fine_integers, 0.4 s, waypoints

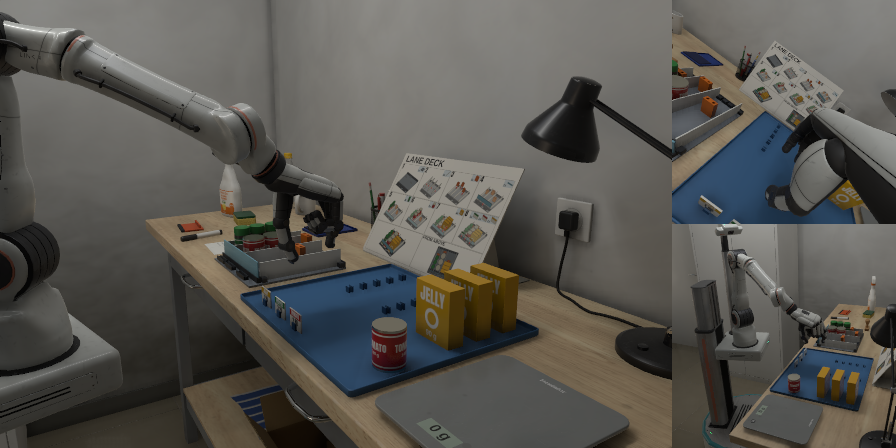R 522 -258 136, 16 5 -99, 98 -15 15, 43, tips 21 22 176, 21 111 178, 9 62 105, -14 57 94, -30 55 85. Base. Camera -159 -1023 423, 68 70 -23, 71 -70 -2
52159,-25838,13587,23214,20045,2396,4287,2099,2201,17628,2127,11062,17803,861,6175,10522,-1391,5716,9391,-2997,5522,8486,0,0,0

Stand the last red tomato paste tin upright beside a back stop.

48353,-39471,13123,18203,23971,451,4324,2185,2202,17622,2125,11051,17805,861,6179,10537,-1397,5707,9311,-3040,5517,8505,-3,12,-1
